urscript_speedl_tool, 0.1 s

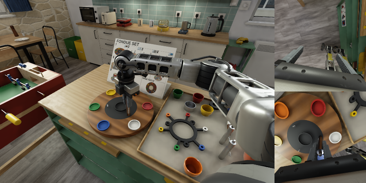R -44 400 438, 0 100 0, 65 0 -76, 17. L -436 220 -33, 0 100 0, 82 0 57, 110. Base. Head -34 37. Camera 506, 0 61 80, 100 0 0

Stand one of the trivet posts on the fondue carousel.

speedl(in_tool([0.000, 0.000, 0.005, 0.02, -0.03, 1.98]), a=5) # right
rq_move(252) # right
speedl(in_tool([0.000, 0.000, 0.000, 0.00, 0.00, 0.00]), a=5) # left
rq_move(0) # left
set_base([0.000, 0.000, 0.00])
set_head([0.00, 0.00])
